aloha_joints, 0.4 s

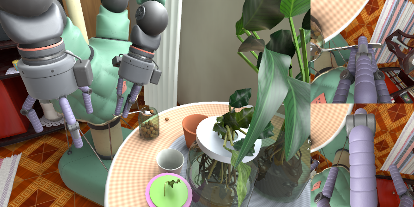R joints 34 -2 15 114 -24 44 -18, 338 -440 192, 0 0 -100, 0 -100 0, 102. L joints -43 44 19 91 20 33 29, 345 -277 129, -20 -40 -90, 7 -92 39, 14. Torso joints 45. Camera 629 -642 451, -38 74 -55, 90 43 -3
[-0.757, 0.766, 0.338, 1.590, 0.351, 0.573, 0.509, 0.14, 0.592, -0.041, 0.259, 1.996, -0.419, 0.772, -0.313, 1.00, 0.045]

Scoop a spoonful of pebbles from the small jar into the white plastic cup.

[-0.601, 0.645, 0.495, 1.615, 0.957, 0.571, -0.063, 0.00, 0.593, -0.041, 0.258, 1.996, -0.419, 0.772, -0.313, 1.00, 0.045]
